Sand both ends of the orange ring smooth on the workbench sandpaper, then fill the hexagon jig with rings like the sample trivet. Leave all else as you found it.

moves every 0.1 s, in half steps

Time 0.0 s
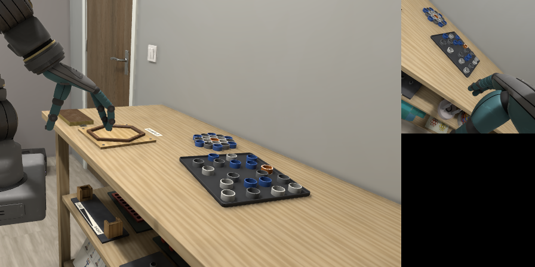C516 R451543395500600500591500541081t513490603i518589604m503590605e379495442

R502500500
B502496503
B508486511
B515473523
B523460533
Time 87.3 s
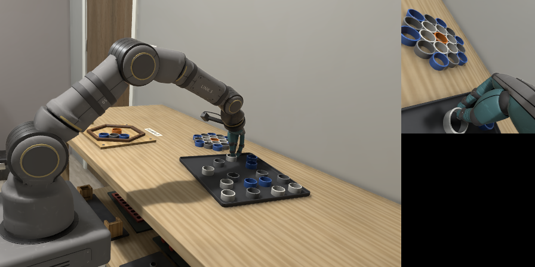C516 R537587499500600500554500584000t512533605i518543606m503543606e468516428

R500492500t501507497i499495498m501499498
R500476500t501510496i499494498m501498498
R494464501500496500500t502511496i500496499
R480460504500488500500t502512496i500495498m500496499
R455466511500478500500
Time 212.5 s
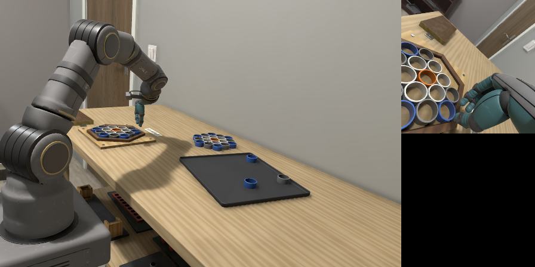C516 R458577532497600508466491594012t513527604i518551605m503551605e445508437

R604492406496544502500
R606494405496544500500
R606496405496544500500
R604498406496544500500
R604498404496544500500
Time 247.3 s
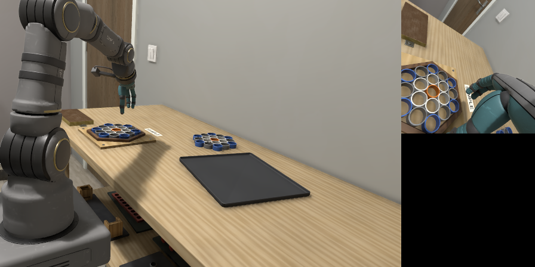C516 R447561517501600503510497599070t513498605i518581605m503581605e430497417

R513478418494500501500
R511486436
R509492457
R505498477
hold
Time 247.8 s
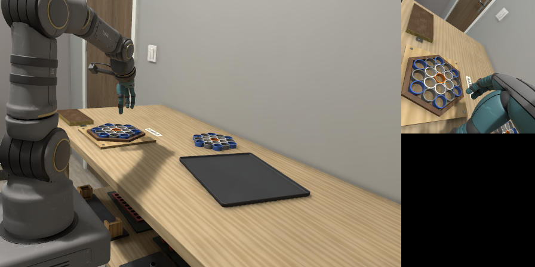C516 R448559506501600501510499600070t513498605i518581605m503581605e429495405

hold
hold
hold
hold
hold
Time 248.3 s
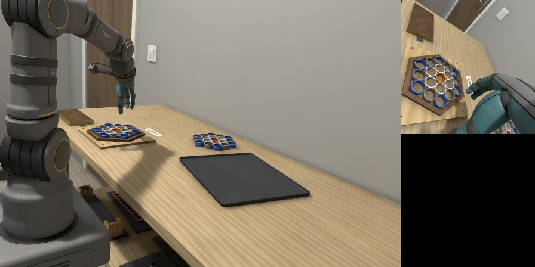C516 R448559506501600500510500599070t513498605i518581605m503581605e429495405

hold
hold
hold
hold
hold
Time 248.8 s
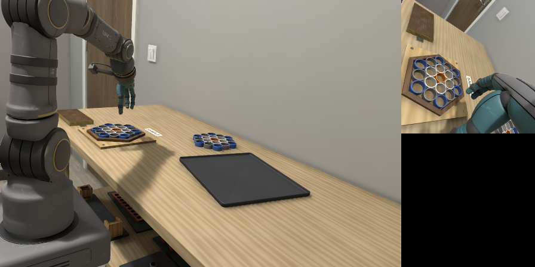C516 R448559506501600500510500599070t513498605i518581605m503581605e429495405

done
